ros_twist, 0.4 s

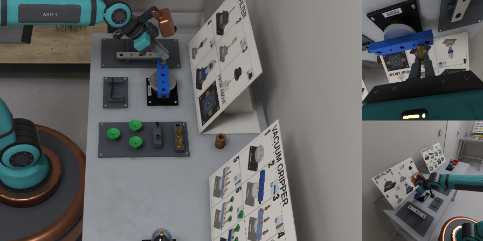R 548 56 126, 68 -5 -73, 6 100 -1, 10. Camera 343 -1339 1370, 13 66 -74, 99 -12 7

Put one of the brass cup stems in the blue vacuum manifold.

twist: {linear: {x: -0.004, y: 0.017, z: -0.007}, angular: {x: 0.00, y: 0.00, z: 0.00}}
gripper: {position: 0.000}
